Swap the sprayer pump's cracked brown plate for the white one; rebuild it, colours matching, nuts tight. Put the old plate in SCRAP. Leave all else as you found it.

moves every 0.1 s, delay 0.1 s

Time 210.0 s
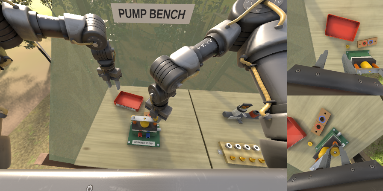C550 R517618308500600500565499424027e568518324 L459602350500600500594500467046e409514319 E500550

R500500500500559500500
R500500500500559500500
R500500500500558500500e501501500
R500500500500559500500
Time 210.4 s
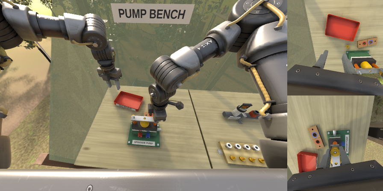C550 R517618308500600499487499401027e568519325 L459602350500600500594500467046e409514319 E500550

R500500500500560500500
R500500500500559500500e501499500
R500500501500559500500
R500500501500559500500
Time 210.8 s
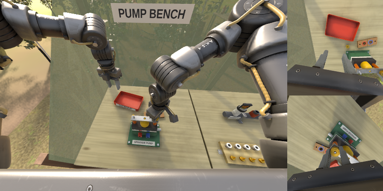C550 R517618308500600500417499444027e569519325 L459602350500600500594500467046e409514319 E500550

R500500501500559500500
R500500501500559500500e500500500
R500500501500559500500
R501500501500558500500
